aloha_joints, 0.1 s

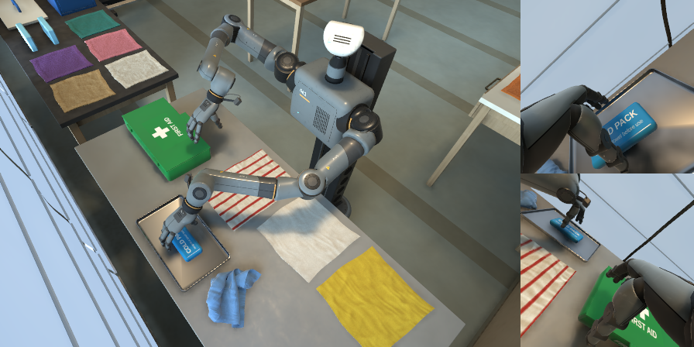R joints 75 95 -59 123 -99 68 -129, 497 -200 176, 0 0 -100, 100 2 0, 96, tips 17 -13 122, 29 106 123, 6 107 125, -18 107 121. L joints 71 22 -53 57 41 -68 47, 780 59 73, 0 0 -100, -100 -1 0, 96, tips 17 13 122, 29 -106 123, 6 -107 125, -18 -107 121. Torso joints 557. Base. Camera 899 630 1106, -38 -47 -80, -80 61 3
[1.248, 0.390, -0.932, 0.989, 0.715, -1.190, 0.822, 1.00, 0.017, 0.013, 0.122, 0.029, -0.106, 0.123, 0.006, -0.107, 0.125, -0.018, -0.107, 0.121, 1.314, 1.656, -1.031, 2.138, -1.734, 1.184, -2.258, 1.00, 0.017, -0.013, 0.122, 0.029, 0.106, 0.123, 0.006, 0.107, 0.125, -0.018, 0.107, 0.121, 0.557, 0.000, 0.000, 0.000]

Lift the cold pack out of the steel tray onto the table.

[1.239, 0.389, -0.930, 0.986, 0.715, -1.178, 0.822, 1.00, 0.017, 0.013, 0.122, 0.029, -0.106, 0.123, 0.006, -0.107, 0.125, -0.018, -0.107, 0.121, 1.314, 1.656, -1.031, 2.139, -1.734, 1.184, -2.258, 1.00, 0.017, -0.013, 0.122, 0.029, 0.106, 0.124, 0.006, 0.107, 0.125, -0.018, 0.107, 0.121, 0.557, 0.000, 0.000, 0.000]
